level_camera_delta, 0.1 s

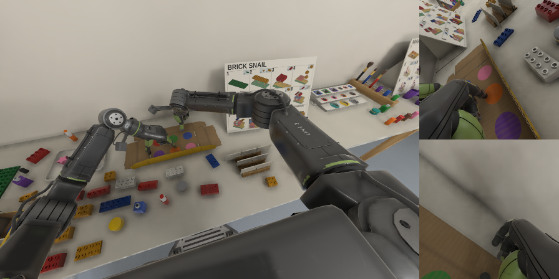R -146 502 492, 2 100 -9, -31 9 95, 29, tips 16 17 107, 16 77 108, 6 44 74, -10 40 66, -22 39 60. L -206 503 351, 0 100 1, -95 0 -30, 68, tips 16 9 123, 16 -103 125, 6 -43 75, -10 -40 67, -21 -39 60. Base. Head -15 51. Camera 515, 0 78 63, 100 0 0

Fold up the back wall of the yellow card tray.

R500512501500501500501t500500500i500500500m500500500r500500499l500499500 L499516496497500503485t504498500i502511503m500500501r500500500l500500500 B500500500
